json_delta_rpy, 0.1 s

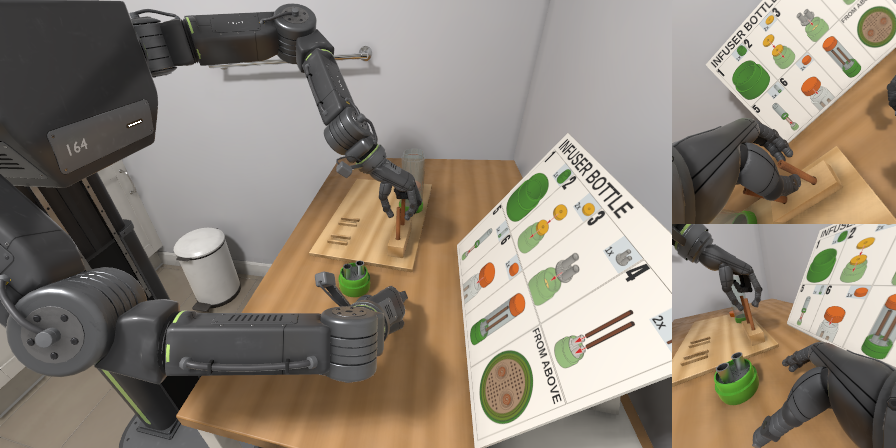R 550 -26 36, -43 57 -70, 80 60 0, 81, tips 13 -8 104, 20 86 105, 5 86 105, -8 34 55, -18 33 50. L 589 166 107, 5 0 -100, -100 3 -5, 22, tips 13 -22 104, 20 -57 105, 5 -57 105, -8 -34 56, -18 -33 50. Base. Camera 621 -419 471, -24 80 -55, 97 23 -8

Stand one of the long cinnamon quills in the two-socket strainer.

{"left": {"grip": 0.18, "thumb": {"thumb_x": 0.0, "thumb_y": -1.3, "thumb_z": 0.0}, "index": {"index_x": -0.1, "index_y": 1.8, "index_z": 0.1}, "middle": {"middle_x": 0.0, "middle_y": 1.8, "middle_z": 0.0}}}
